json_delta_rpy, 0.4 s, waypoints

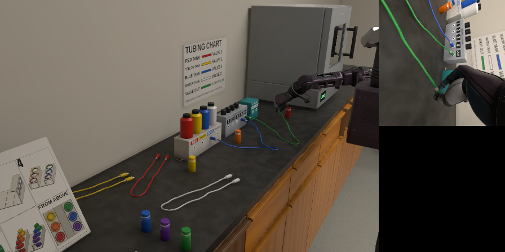R 524 -309 68, 35 -38 -85, 67 74 -6, 2, tips 13 29 104, 13 50 106, 5 37 55, -9 35 49, -18 34 44. Base. Camera -95 1460 653, 52 -78 -35, -83 -56 1

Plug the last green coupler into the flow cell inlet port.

{"arm": {"position": {"x": 26.9, "y": 2.1, "z": -4.1}, "rotation": {"roll": -1.8, "pitch": 2.2, "yaw": 18.2}, "grip": 0.00, "thumb": {"thumb_x": 2.0, "thumb_y": 13.0, "thumb_z": -5.0}, "index": {"index_x": 2.6, "index_y": -13.3, "index_z": -5.1}, "middle": {"middle_x": 0.0, "middle_y": 1.0, "middle_z": -2.0}, "ring": {"ring_x": 0.0, "ring_y": 1.2, "ring_z": -2.2}, "little": {"little_x": 0.0, "little_y": 1.0, "little_z": -1.0}}, "base": {"forward": 0.0, "left": 0.1, "turn_left": 0.0}}
